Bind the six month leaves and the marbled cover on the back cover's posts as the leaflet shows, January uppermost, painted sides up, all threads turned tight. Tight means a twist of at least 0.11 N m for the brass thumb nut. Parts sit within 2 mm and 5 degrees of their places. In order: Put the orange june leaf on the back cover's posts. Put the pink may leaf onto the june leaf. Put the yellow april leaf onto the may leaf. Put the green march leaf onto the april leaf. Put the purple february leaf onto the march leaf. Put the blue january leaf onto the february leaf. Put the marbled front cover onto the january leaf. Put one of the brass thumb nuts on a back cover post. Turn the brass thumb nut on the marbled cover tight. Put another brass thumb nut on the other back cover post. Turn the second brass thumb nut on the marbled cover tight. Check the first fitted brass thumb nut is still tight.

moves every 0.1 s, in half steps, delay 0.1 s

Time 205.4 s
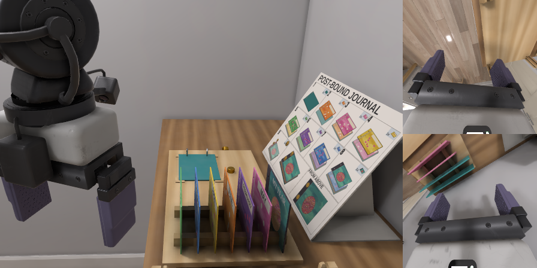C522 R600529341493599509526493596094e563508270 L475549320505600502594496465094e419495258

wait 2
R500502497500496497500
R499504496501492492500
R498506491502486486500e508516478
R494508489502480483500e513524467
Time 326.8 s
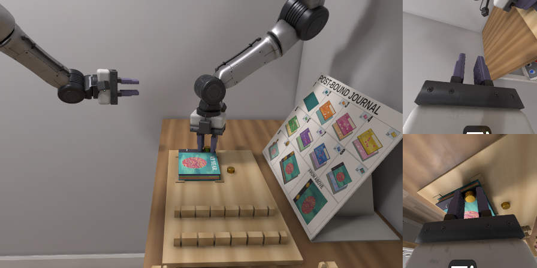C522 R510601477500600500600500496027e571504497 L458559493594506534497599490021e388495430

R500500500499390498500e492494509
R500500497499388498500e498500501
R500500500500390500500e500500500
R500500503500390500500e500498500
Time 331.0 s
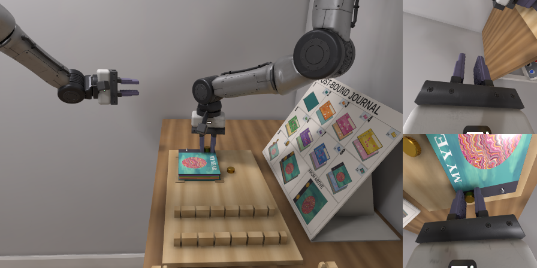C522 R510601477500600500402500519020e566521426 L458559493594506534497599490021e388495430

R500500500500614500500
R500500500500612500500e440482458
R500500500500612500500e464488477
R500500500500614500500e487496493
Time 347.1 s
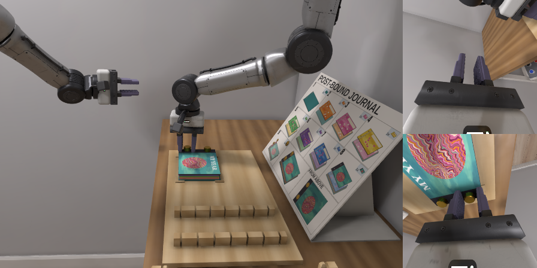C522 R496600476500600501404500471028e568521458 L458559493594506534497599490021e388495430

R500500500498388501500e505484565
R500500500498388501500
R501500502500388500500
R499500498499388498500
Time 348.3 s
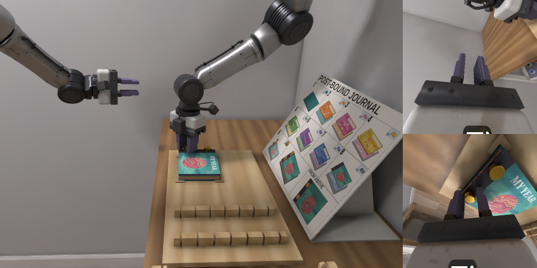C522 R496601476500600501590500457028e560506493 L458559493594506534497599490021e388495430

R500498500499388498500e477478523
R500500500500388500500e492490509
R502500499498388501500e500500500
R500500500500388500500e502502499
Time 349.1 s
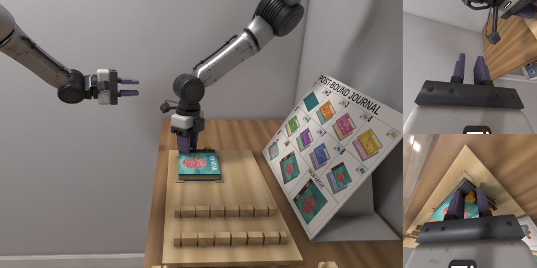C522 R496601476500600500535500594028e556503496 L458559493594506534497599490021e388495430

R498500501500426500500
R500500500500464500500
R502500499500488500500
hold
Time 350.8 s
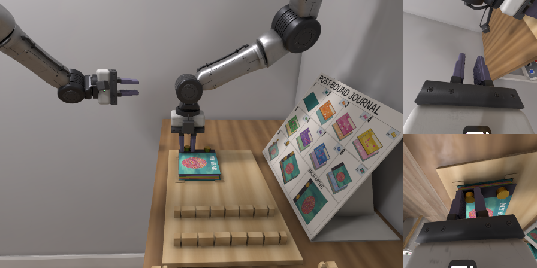C522 R496601476500600500599500489020e567514479 L458559493594506534497599490021e388495430

R499500498500614500500
R499500498500614500500
R500500500500614500500
R500500500500614500500
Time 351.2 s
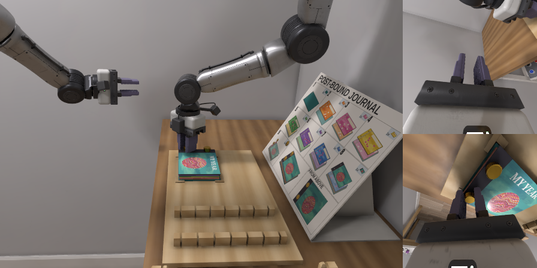C522 R496601476500600500559500419020e569519467 L458559493594506534497599490021e388495430

R500500500500612500500e495514445
R499500498500612500500
R500500500500612500500
R499500498500612500500
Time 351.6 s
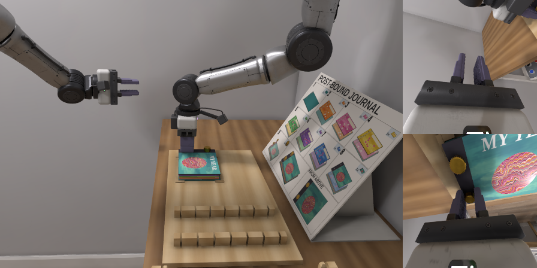C522 R496601476500600500479500402020e567521454 L458559493594506534497599490021e388495430

R498500501500612500500
R498500501500612500500
R498500501500614500500e474500444
R500500500500612500500
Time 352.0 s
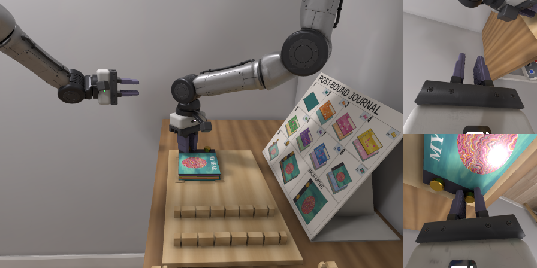C522 R496601476500600500414500450020e562522442 L458559493594506534497599490021e388495430

R500500500501612502500
R500500500500612500500
R500500500500612500500
R500500500500612500500e467490465
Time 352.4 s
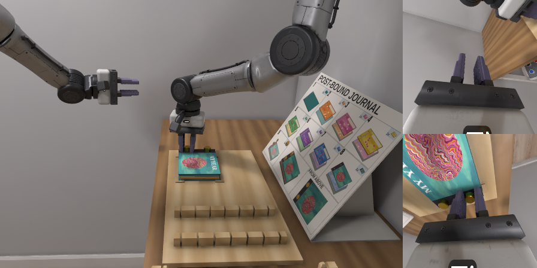C522 R496601476500600500408500540020e554520430 L457559493594506534497599490021e388495430

R500500500500612500500e486496485
R501500502500612500500e496500495
R500500500500612500500e499500498
R500500500500614500500e499498498
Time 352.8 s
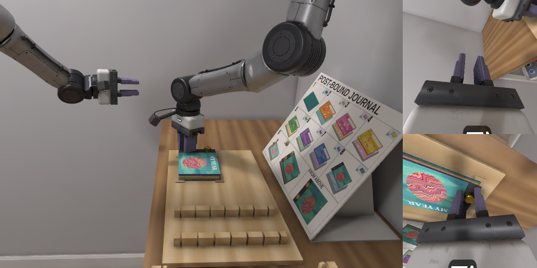C522 R496601476500600500458500591020e552520428 L457559493594506534497599490021e388495430

R502500499500614500500e499498498
R502500499500606500510e499500498
R502500499500572500507e500502500
R502500499500536500500e502502503
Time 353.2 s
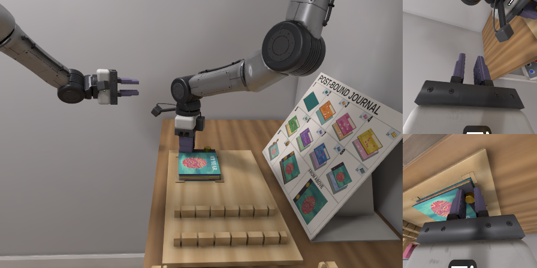C522 R496601476500600500528500596020e552520427 L458559493594506534497599490021e388495430

R502500499500514500500
hold
hold
hold
hold
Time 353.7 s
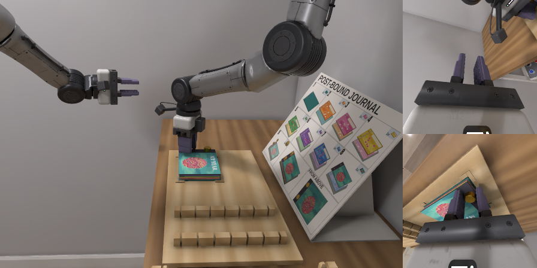C522 R496601476500600500534500594027e552520427 L458559493594506534497599490021e388495430

hold
R498500501500454500500
R498500501500406500500e539512543
R501500502500388500500
R503500500500386500500
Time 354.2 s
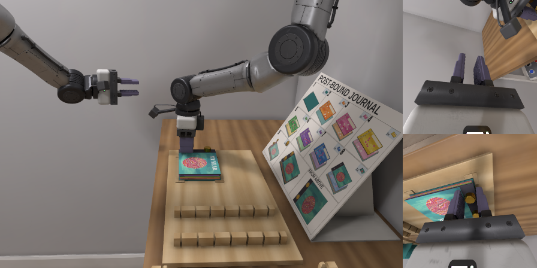C522 R496601476500600500481500598027e558522434 L458559493594506534497599490021e388495430

R500500500500386500500e538506559
R500500500500388500500
R501500502499388498500
R500500500499388498500e525496564
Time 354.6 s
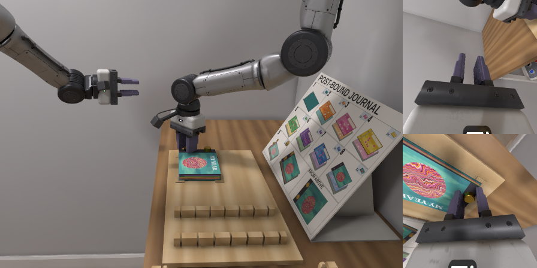C522 R495601476500600500409500542027e565522446 L458559493594506534497599490021e388495430

R500500500498388501500
R501500502498388501500
R500500500500388500500
R500500500500388500500e508486565
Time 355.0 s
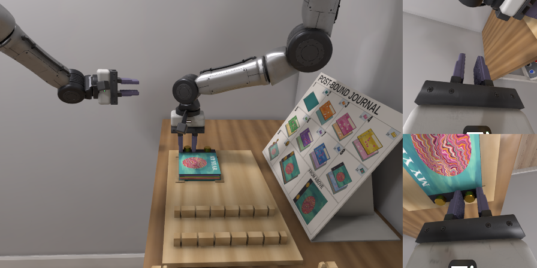C522 R496601476500600501404500471027e568521459 L458559493594506534497599490021e388495430

R500500500499388498500
R501500502499388498500
R499500498498388501500
R500500500498388501500e491478560
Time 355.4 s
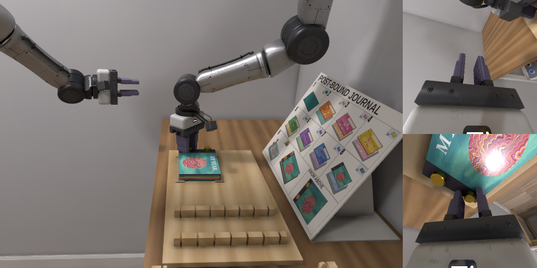C522 R496601475500600500457500410027e568517472 L458559493594506534497599490021e388495430

R501500502500388500500
R498500501500388500500
R499500498499388498500
R500498500499388498500e475472553
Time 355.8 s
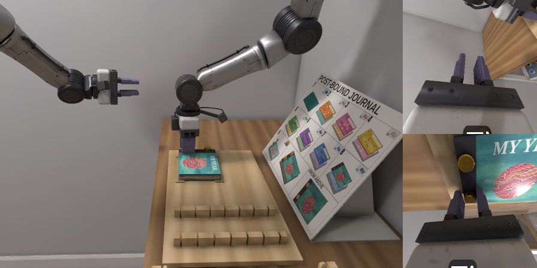C522 R496601476500600500538500407027e565512483 L458559493594506534497599490021e388495430

R498498501500388500500
R501500502500388500500
R499500498498388501500
R500500500500388500500
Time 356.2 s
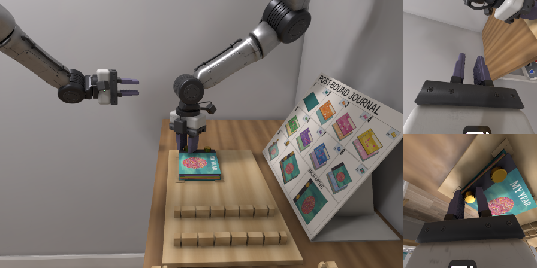C522 R496601476499600500597501476027e559506493 L458559493594506534497599490021e388495430

R500500500500388500500e478482520
R500500500499388498500e492494506
R500500500499388498500e500500500
R500498500500388500500e503502498
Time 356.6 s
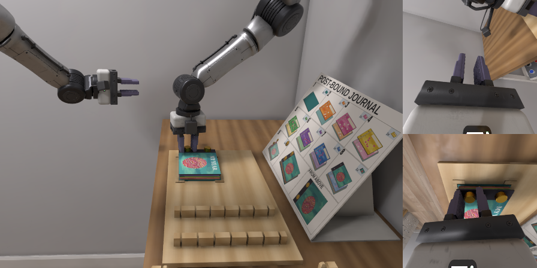C522 R496601476500600500588500547027e556504496 L458559493594506534497599490021e388495430

R500500500500388500500e505502496
R499500498500386500500e498500501
R497500500500386500500
R498498501500394500485
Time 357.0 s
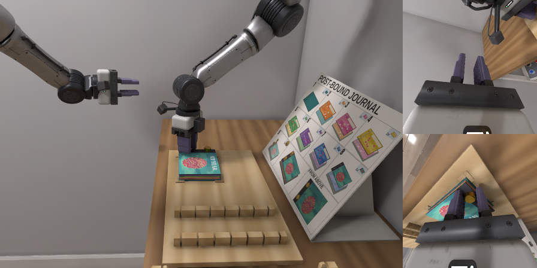C522 R496601475500600500525500597027e555503497 L458559493594506534497599490021e388496430

R501500502500428500500
R502500499500464500500
R502500499
hold
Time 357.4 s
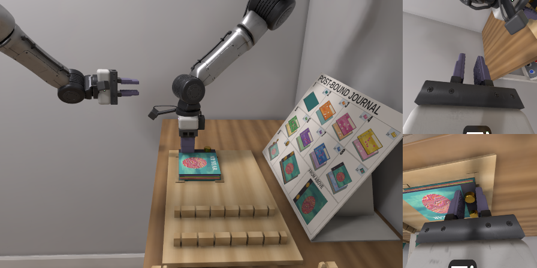C522 R496601476500600500489500599021e551500499 L458559493594506534497599490021e388495430

R500500500500500500500
hold
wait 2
R500500500500546500500
R500500500500592500500
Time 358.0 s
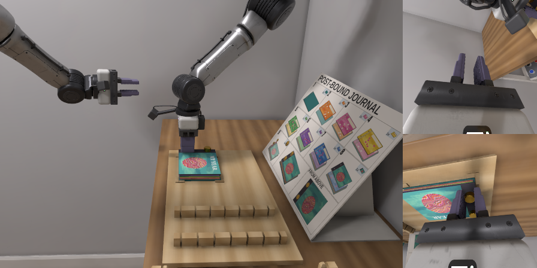C522 R496601476500600500493500600020e553501499 L458559493594506534497599490021e388495430

R500500500498612501500
R500500500498612501500
R500500500500612500500
R500500500500612500500
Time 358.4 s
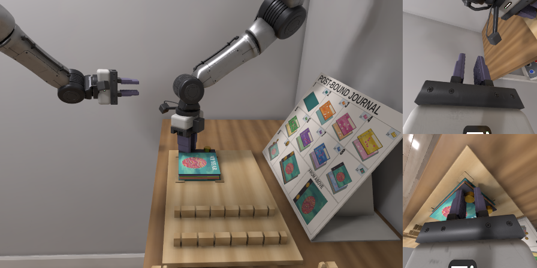C522 R496601476500600500567500574020e561508491 L458559493594506534497599490021e387495430

R500500500500614500500
R500500500500612500500
R499500498500612500500
R499500498500612500500
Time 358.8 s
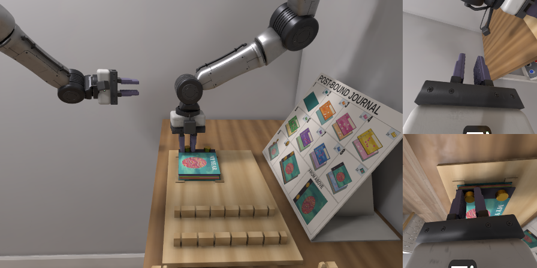C522 R496601476500600500600500499020e566514481 L458559493594506534497599490021e387495430

R500500500500612500500
R500500500500612500500
R500500500500612500500
R499500498500614500500
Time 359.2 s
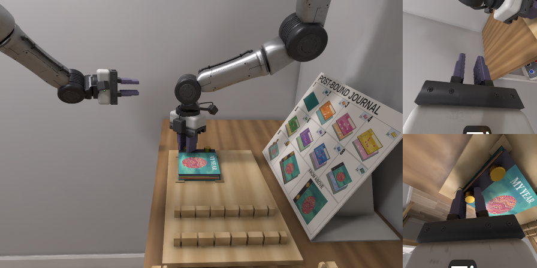C522 R496601476500600500567500426020e569519468 L458559493594506534497599490021e387495430

R499500498500614500500
R499500498500612500500
R499500498500612500500e490508445
R500500500500612500500
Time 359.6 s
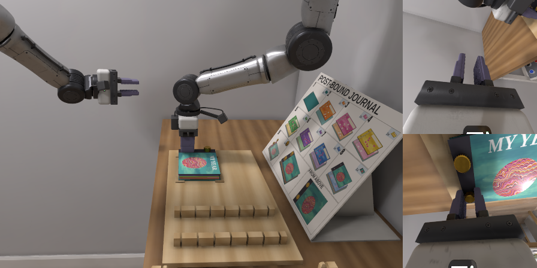C522 R496601476500600500489500401020e568521455 L458559493594506534497599490021e388495430

R500500500500612500500
R499500498500612500500
R499500498500612500500
R499500498500612500500
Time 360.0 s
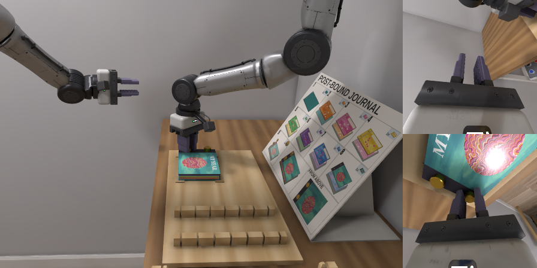C522 R496601476500600500419500441020e563522442 L458559493594506534497599490021e388495430

R500500500500612500500e468496449
R500500500500612500500
R500500500500612500500
R500500500500612500500e460490455
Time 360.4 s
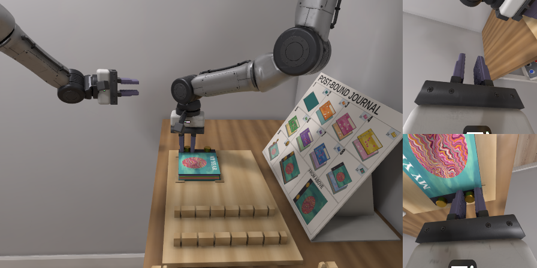C522 R496601476500600500402500520020e555521431 L457559493594506534497599490021e388495430

R500500500500612500500e476494476
R500500500500612500500e491498492
R500500500500612500500e497498500
R500500500500612500500e497500500
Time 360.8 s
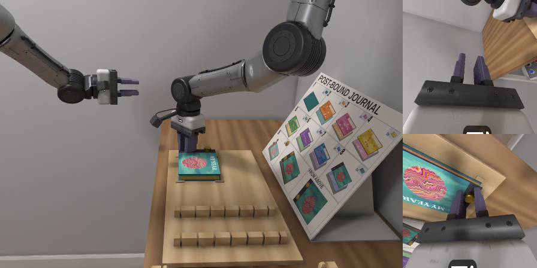C522 R496601476500600500449500586020e552520428 L457559493594506534497599490021e388495430

R500500500500614500500e497500500
R500500500500608500510e496500498
R500500500500574500507e497500500
R500500500500536500500
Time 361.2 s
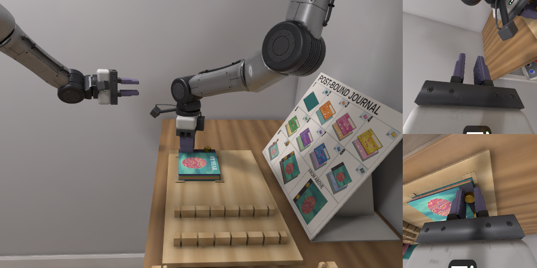C522 R496601476500600500525500597020e551520427 L458559493594506534497599490021e388495430

R500500500500512500500e502500503
hold
hold
hold
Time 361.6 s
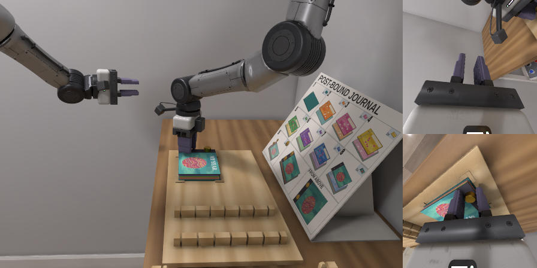C522 R496601476500600500534500594027e552520428 L458559493594506534497599490021e388495430

hold
hold
R500500500500454500500
R500500500500408500500
R501500502500390500500e543512552
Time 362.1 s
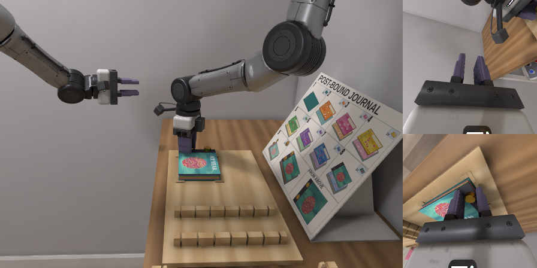C522 R496601476500600500512500599027e555521431 L457559493594506534497599490021e388495430

R500500500500390500500
R500500500500390500500
R499500498498388501500e533504558
R500500500500390500500
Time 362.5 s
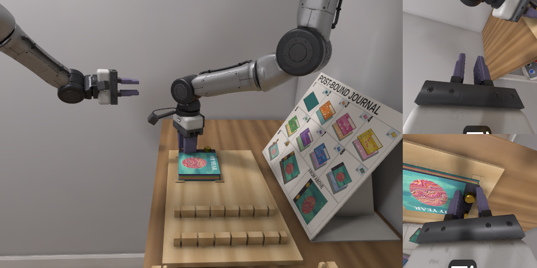C522 R496601476500600500435500576027e563522443 L458559493594506534497599490021e388495430

R501500502500390500500
R500500500499390498500e521496565
R500500500499390498500
R501500502498390501500
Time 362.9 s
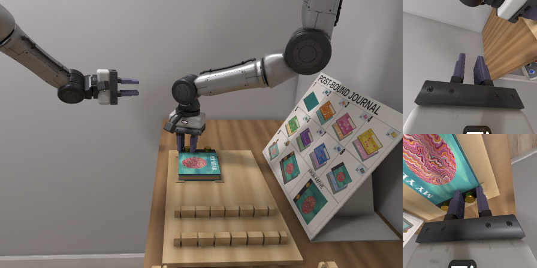C522 R496601476501600501400500505027e568521456 L458559493594506534497599490021e388495430

R500500500498390501500
R500500500500388500500e502484564
R498500501500388500500
R500500503499390498500
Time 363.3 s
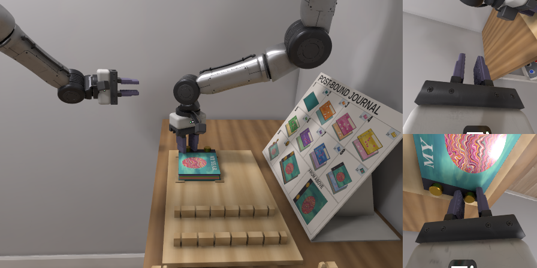C522 R496601475500600501429500430027e569518469 L458559493594506534497599490021e388495430

R500500500499390498500
R499500498500390500500e489478557
R500500500498390501500
R501498502500390500500
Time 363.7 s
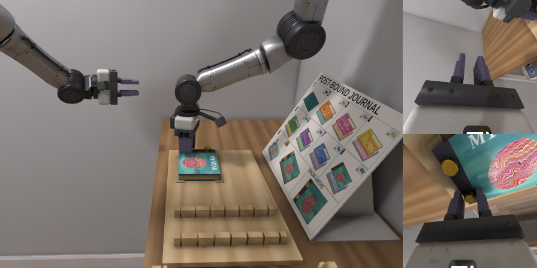C522 R496601475500600501503501400027e566514480 L458559493594506534497599490021e388495430

R500498500500390500500
R499500498499388498500
R498500501499388498500e467468546
R498500501500390500500
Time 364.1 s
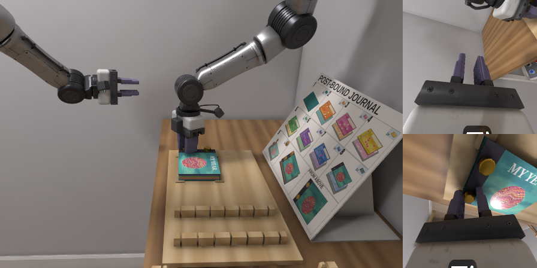C522 R496601476500600500582500443027e561508490 L458559493594506534497599490021e388495430

R500500500500390500500
R502500499499390498500e477480526
R500498500499390498500e491492512
R500500500498388501500e500500500
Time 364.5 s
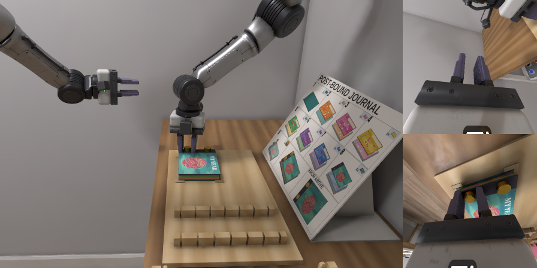C522 R496601476500600500599500510027e556504495 L458559493594506534497599490021e388495430

R500500500498390501500e500498500
R500500500500390500500e498500501
R498500501500390500500e502502499
R499500498500388500500e494494505
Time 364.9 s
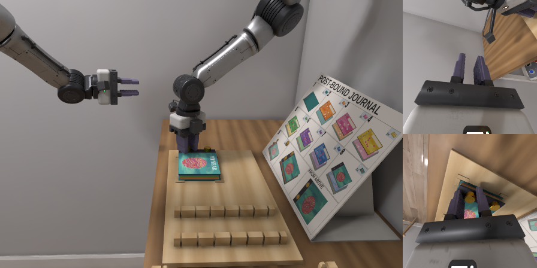C522 R496601476500600500560500580027e557504495 L458559493594506534497599490021e388495430

R500500500500394500473
R498500501500426500500
R501500502500464500500
hold
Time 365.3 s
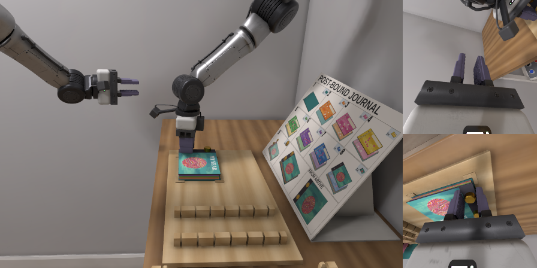C522 R495601476500600500501500600027e553501498 L457559493594506534497599490021e388495430

R500500500500498500500
hold
hold
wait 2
R500500500500546500500
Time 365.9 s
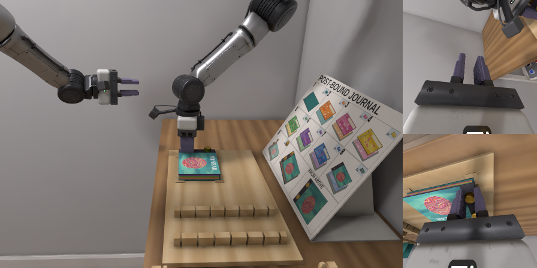C522 R496601476500600500498500600020e553501498 L458559493594506534497599490021e388495430

R500500500500592500500
R502500499500612500500
R500500500500612500500
R499500498500612500500
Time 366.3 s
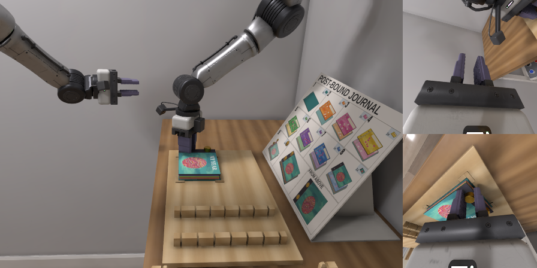C522 R496601476500600500559500581020e560507492 L458559493594506534497599490021e388495430

R499500498500612500500
R500500500500612500500
R500500500500612500500
R500500500502612499500
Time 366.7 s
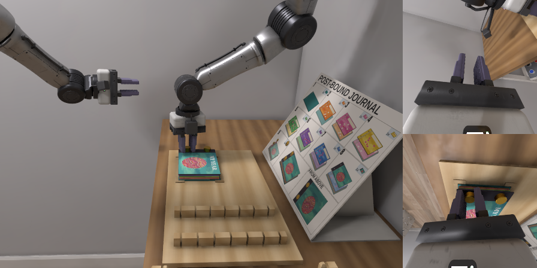C522 R496601476500600499600500501020e566513482 L458559493594506534497599490021e388495430

R500500500502612499500
R499500498500610500500
R500500500500612500500
R500500500500612500500
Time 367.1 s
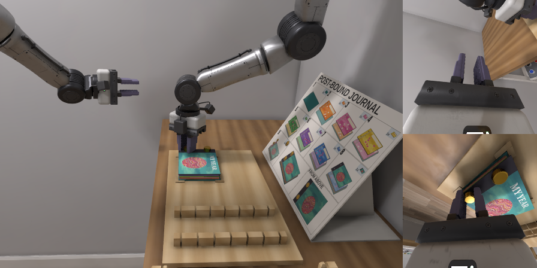C522 R496601476500600500576500435020e568518470 L458559493594506534497599490021e388495430

R499500498500612500500
R499500498500610500500
R500500500500612500500
R500500500500612500500e490510445
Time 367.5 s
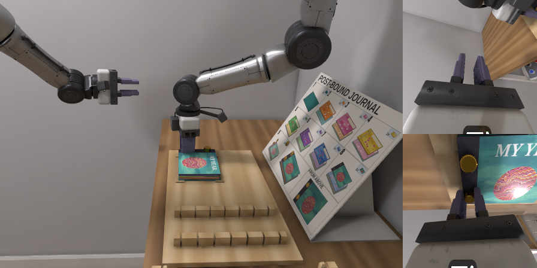C522 R496601476500600500503500400020e568521457 L458559493594506534497599490021e388495430

R499500498500612500500
R499500498500612500500
R499500498500610500500
R499500498500612500500
